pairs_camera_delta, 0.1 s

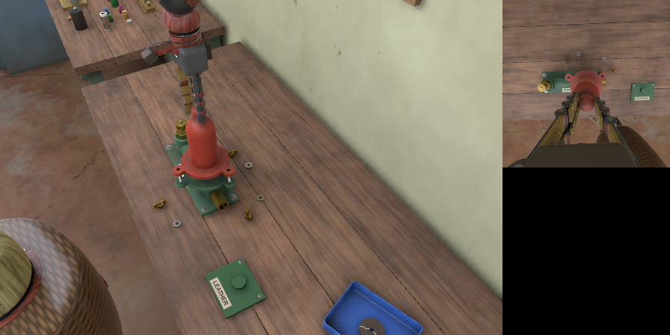R -126 -136 983, 4 69 72, 47 63 -62, 31. Camera 902, -3 -69 -72

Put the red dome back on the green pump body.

position x=+0 y=-1 z=-2 rotation rx=+0.1 ry=+0.1 rz=+0.0 grip=-9
